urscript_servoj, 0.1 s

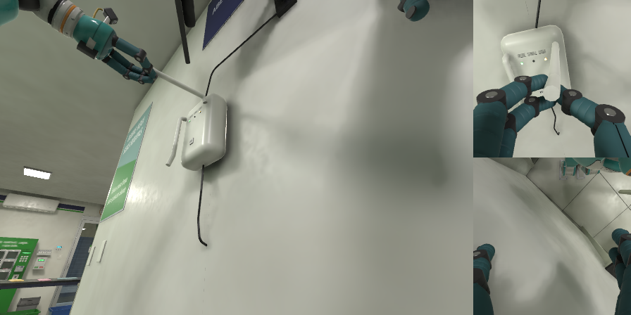R joints 169 -9 112 96 36 115 33, 262 -241 1370, 0 0 -100, 0 100 0, 126, tips 0 -75 146, 12 74 147, -12 74 147. L joints 94 60 -2 86 -96 77 -97, 498 211 1554, 73 -68 -5, -67 -70 -25, 0, tips 0 6 143, 12 -11 146, -12 -2 144. Torso joints 486. Camera 176 1 1156, 88 0 47, 1 -100 0
servoj([2.9529, -0.1535, 1.9616, 1.6723, 0.6217, 2.0106, 0.5673]) # right
rq_move(0) # right
set_thumb([0.000, -0.075, 0.146]) # right
set_index([0.012, 0.074, 0.147]) # right
set_middle([-0.012, 0.074, 0.147]) # right
servoj([1.6435, 1.0493, -0.0281, 1.5047, -1.6705, 1.3485, -1.6982]) # left
rq_move(255) # left
set_thumb([0.000, 0.006, 0.143]) # left
set_index([0.012, -0.011, 0.146]) # left
set_middle([-0.012, -0.002, 0.144]) # left
set_torso([0.486])

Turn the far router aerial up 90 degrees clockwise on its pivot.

servoj([2.9542, -0.1539, 1.9612, 1.6744, 0.6208, 2.0101, 0.5662]) # right
servoj([1.7862, 1.0497, -0.0972, 1.3585, -1.6444, 1.4406, -1.7539]) # left
set_thumb([0.000, 0.001, 0.140]) # left
set_index([0.012, -0.003, 0.142]) # left
set_middle([-0.012, 0.002, 0.142]) # left
